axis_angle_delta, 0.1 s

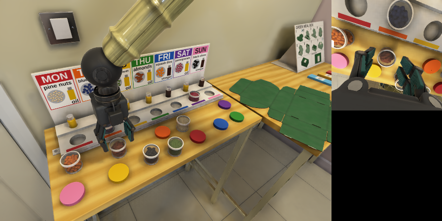R 731 126 930, -1 0 -100, -26 -97 0, 68. Base. Camera 389 300 1328, 51 -60 -62, -73 -68 5

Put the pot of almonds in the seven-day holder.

position: 0.0 0.0 -1.5
base: 0.0 0.0 0.0
